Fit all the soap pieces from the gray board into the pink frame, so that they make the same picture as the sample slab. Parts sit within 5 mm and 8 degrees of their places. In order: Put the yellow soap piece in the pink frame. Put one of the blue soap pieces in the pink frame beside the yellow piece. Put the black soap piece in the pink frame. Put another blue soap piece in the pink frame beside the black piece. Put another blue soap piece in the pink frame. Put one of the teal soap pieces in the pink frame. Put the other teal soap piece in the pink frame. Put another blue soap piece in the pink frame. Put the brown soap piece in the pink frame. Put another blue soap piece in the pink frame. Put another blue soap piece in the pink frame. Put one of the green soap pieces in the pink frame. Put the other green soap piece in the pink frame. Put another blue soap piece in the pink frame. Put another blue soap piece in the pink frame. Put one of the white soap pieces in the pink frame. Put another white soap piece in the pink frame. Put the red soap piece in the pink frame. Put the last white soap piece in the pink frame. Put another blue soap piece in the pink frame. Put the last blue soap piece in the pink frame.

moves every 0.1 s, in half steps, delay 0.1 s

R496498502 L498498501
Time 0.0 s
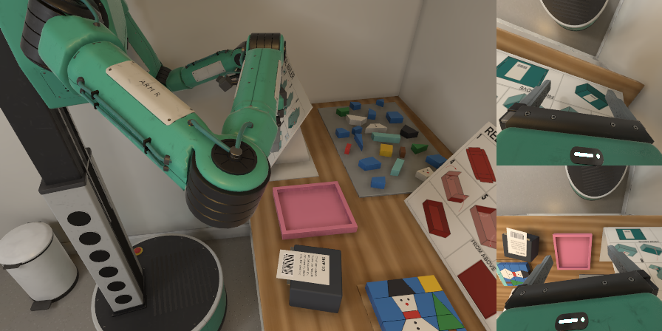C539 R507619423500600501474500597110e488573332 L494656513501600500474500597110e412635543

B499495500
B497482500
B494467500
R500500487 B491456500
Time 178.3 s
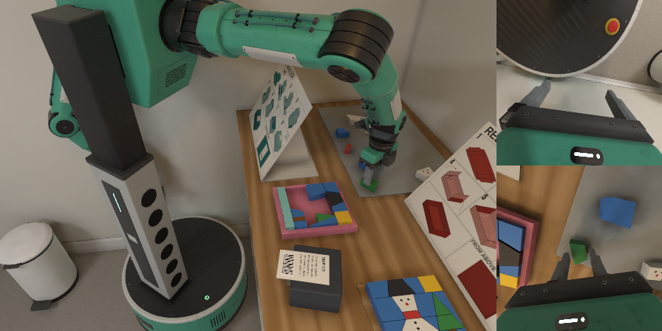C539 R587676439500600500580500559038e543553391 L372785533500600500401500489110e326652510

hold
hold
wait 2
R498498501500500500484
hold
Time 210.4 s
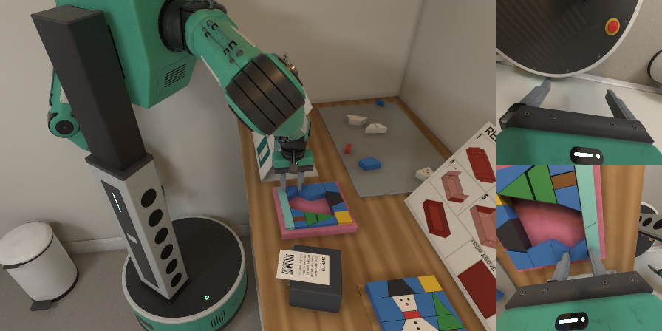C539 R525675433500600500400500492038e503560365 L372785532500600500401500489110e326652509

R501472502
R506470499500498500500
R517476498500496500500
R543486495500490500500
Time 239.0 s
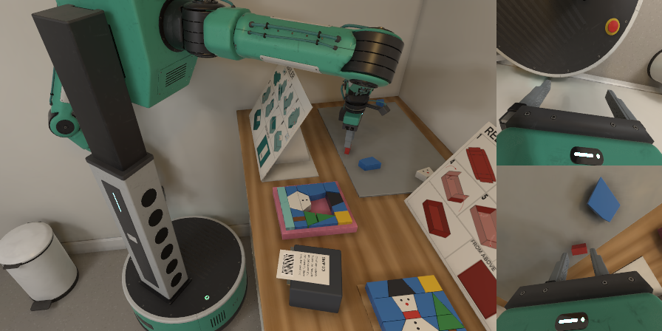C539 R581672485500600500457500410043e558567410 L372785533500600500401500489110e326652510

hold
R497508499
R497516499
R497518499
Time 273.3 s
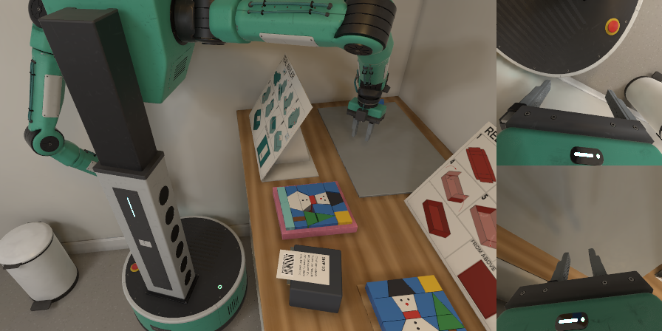C539 R591669488500600500580500440038e558555426 L358785518500600500409500459110e321652482

R555498577500428500500
R566498590500414500500
R569498600500406500500
R568498602500406500500
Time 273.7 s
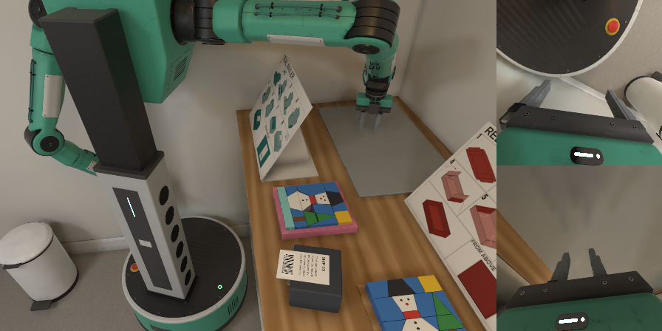C539 R604669505499600500600501492038e567561442 L358785518500600500409500459110e321652482

R564496604502404499500
R562496605502404499500
R558496605502404499500
R554496607500404500500e515526619
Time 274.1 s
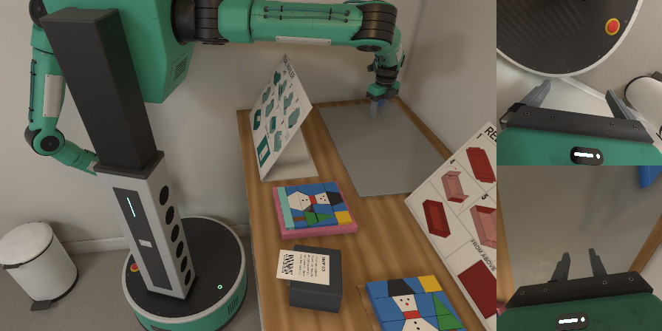C539 R619669528499600500580501559038e573569465 L358785518500600500409500459110e321652482

R551496609500404500500
R551494609501408497500
R541500589501420497500
R531498572502436499500
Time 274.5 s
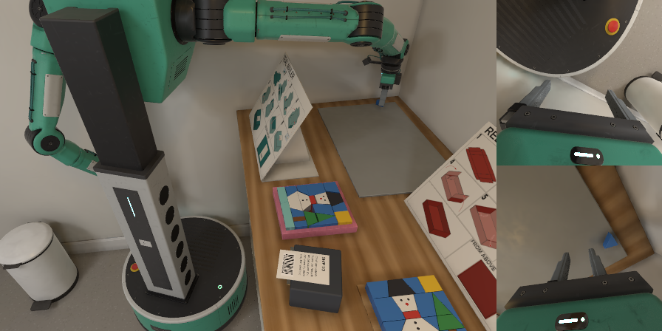C539 R630668552499600500524500597038e573575491 L358785519500600500409500459110e321652482

R521502548502456499500
R512506527499472498500
R507510512499486498500
R501512506501494497500
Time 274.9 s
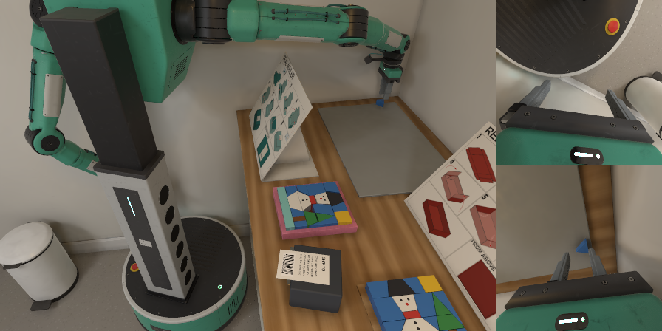C539 R634670562499600500494500600038e570581504 L358785518500600500409500459110e321652482

hold
hold
R499496498500500500500
hold
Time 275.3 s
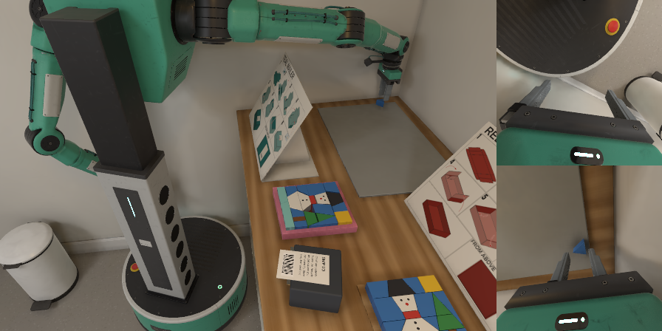C539 R635671562500600500493500600038e570582505 L358785518500600500409500459110e321652482

hold
hold
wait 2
R496496497
hold
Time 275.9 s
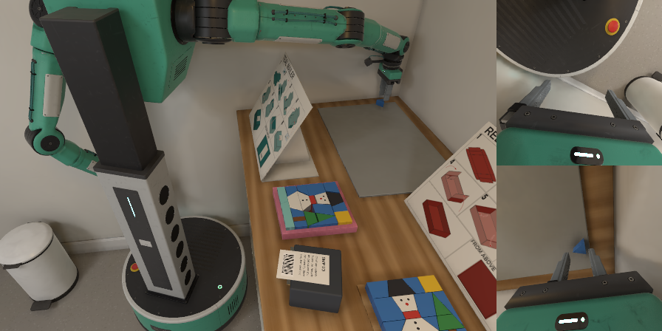C539 R635671562500600500493500600038e570582505 L358785518500600500409500459110e321652482

R496496497
hold
hold
hold
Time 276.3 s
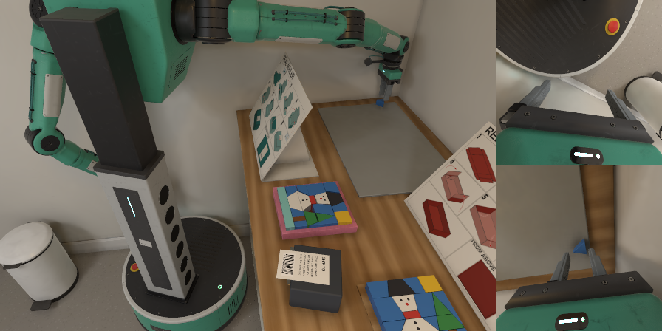C539 R635671562500600500493500600038e570581505 L358785518500600500409500459110e321652482

R497506499
R497516499
R497518499
R499514498
hold
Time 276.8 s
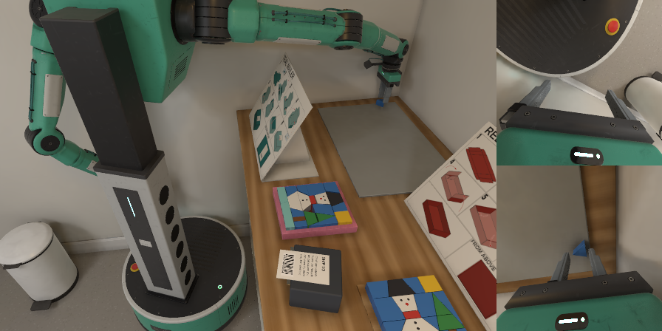C539 R635675562500600500493500600038e568584507 L358785519500600500409500459110e321652482

R496500497
R496496497
hold
hold
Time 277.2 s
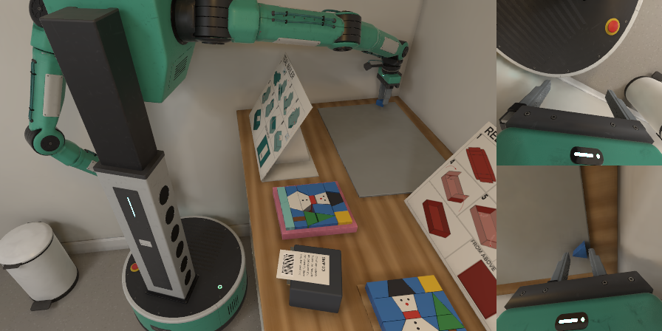C539 R635676562500600500493500600038e568585507 L358785518500600500409500459110e321652482

hold
hold
R496498500
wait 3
R497496499500500500484
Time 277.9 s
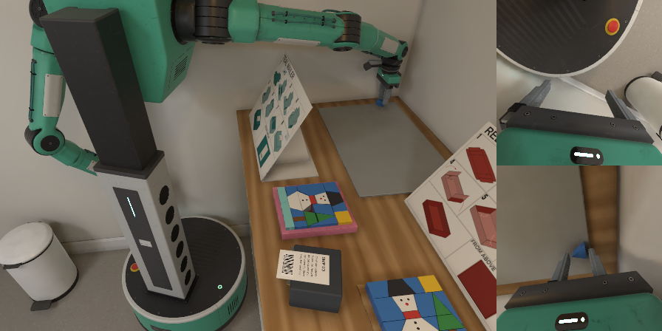C539 R635676562500600500493500600038e568585507 L358785518500600500409500459110e321652482

hold
hold
hold
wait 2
R498454496
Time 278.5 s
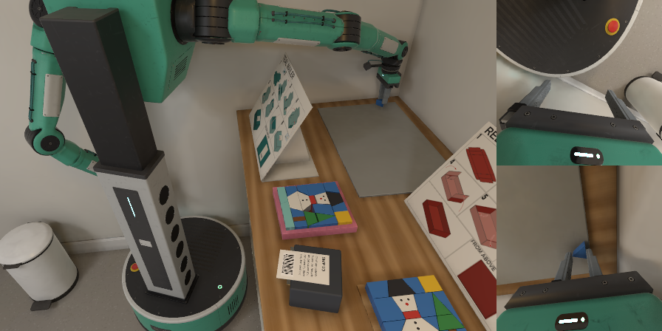C539 R634676563500600500493500600028e568585508 L358785518500600500409500459110e321652482

R498420496
R493436490500502500500
R486474482500504500500
R478480467500508500500
